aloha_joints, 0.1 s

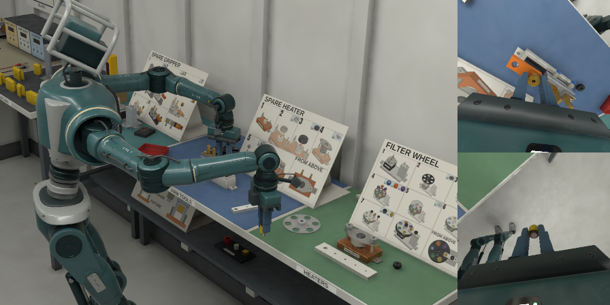R joints 90 75 -81 64 -94 98 -11, 438 -599 173, 0 0 -100, 1 -100 0, 20. L joints 89 7 -94 67 -90 85 -77, 529 -2 102, 1 1 -100, -68 73 0, 23. Torso joints 444. Base. Camera -252 -2197 1193, 31 85 -42, 94 -34 1
[1.556, 0.119, -1.647, 1.167, -1.568, 1.492, -1.345, 0.21, 1.571, 1.309, -1.422, 1.123, -1.632, 1.703, -0.198, 0.18, 0.444, 0.000, 0.000, 0.000]

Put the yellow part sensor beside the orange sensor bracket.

[1.552, 0.119, -1.643, 1.162, -1.567, 1.494, -1.826, 0.00, 1.571, 1.308, -1.422, 1.122, -1.632, 1.704, -0.199, 0.00, 0.444, 0.000, 0.000, 0.000]
